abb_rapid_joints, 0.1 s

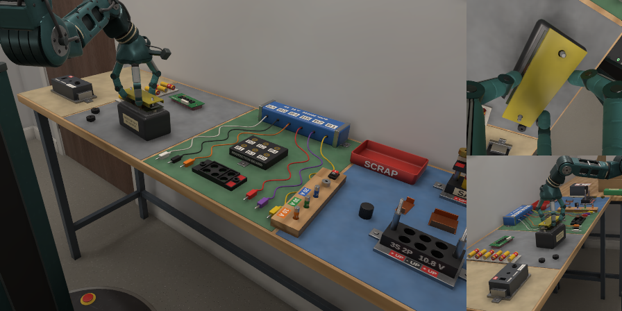R joints -97 4 98 -25 -70 -140, 78 380 909, 0 0 -100, -51 -86 0, 69, tips 0 -42 153, 37 22 152, -37 22 152. Torso joints 825. Base. Camera 567 -496 1272, -21 85 -49, 97 25 2
MoveAbsJ [-96.9,3.9,97.6,-24.7,-69.8,-140.4], vmax, fine, tool0;
g_MoveTo 68.9;
Set_thumb [0.0,-41.9,152.7];
Set_index [37.4,21.6,152.3];
Set_middle [-37.4,21.6,152.2];
Set_torso [825.4];
Set_base [0.0,0.0,0.0];

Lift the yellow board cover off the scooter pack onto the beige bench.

g_MoveTo 51.5;
Set_thumb [0.0,-38.3,152.6];
Set_index [33.1,18.9,152.2];
Set_middle [-33.3,19.0,152.2];
Set_base [-0.2,0.0,0.0];
